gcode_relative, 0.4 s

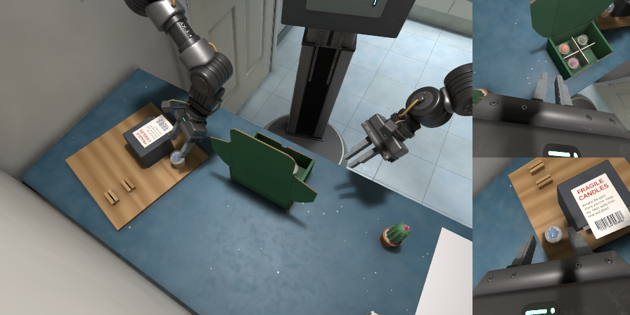R 565 -400 109, 40 -43 -81, -74 -67 0, 63. L 539 92 176, 36 -57 -74, -85 -53 0, 16. Base. Camera 978 -73 857, -48 -17 -86, -26 97 -4

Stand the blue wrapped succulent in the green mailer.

T1 G91 G1 X7.1 Y-7.5 Z-37.0
